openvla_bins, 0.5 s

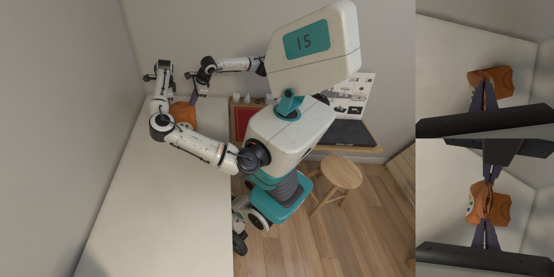R -89 -197 1053, -36 51 78, -21 -86 46, 5. L -217 -174 1028, -13 49 86, -23 -86 45, 5. Base. Camera 1675, 1 -64 -77

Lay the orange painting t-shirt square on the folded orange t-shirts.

118 117 172 140 126 132 0 119 117 172 140 122 132 0 128 128 128
